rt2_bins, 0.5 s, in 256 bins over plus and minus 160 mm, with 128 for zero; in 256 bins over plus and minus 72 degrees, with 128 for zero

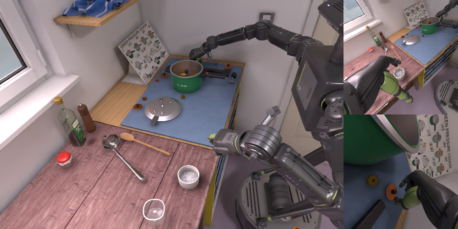R 601 -570 54, 4 -43 -90, 99 10 -1, 20, tips 15 22 124, 15 72 125, 6 43 74, -10 40 66, -21 40 59. L 404 350 281, -17 -30 -94, -86 50 -1, 96, tips 15 12 123, 23 -106 124, 6 -106 125, -10 -40 66, -21 -39 60. Base. Camera 474 849 877, 17 -72 -67, -98 -16 -7

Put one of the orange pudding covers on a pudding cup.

0 129 128 117 127 128 128 202 128 128 128 128 128 128 128 128 128 128 128 128 128 128 128 128 128 128 128 128 128 0 128 128 128 128 128 128 128 128 128 128 128 128 128 128 128 128 128 128
